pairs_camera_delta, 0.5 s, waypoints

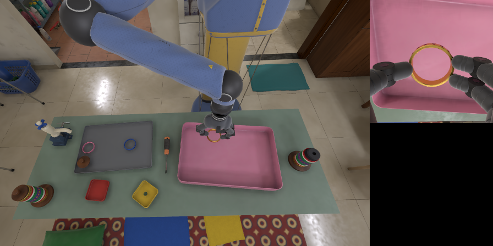R 140 55 809, 5 47 88, 100 3 -7, 52, tips 0 -38 163, 15 37 165, -15 37 166. Base. Camera 914, -4 -48 -88

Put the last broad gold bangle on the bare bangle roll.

position x=+197 y=+29 z=-25 rotation rx=-0.2 ry=+0.1 rz=-0.1 grip=-15 thumb thumb_x=+0 thumb_y=+5 thumb_z=-2 index index_x=+0 index_y=-4 index_z=-1 middle middle_x=+0 middle_y=-4 middle_z=-1
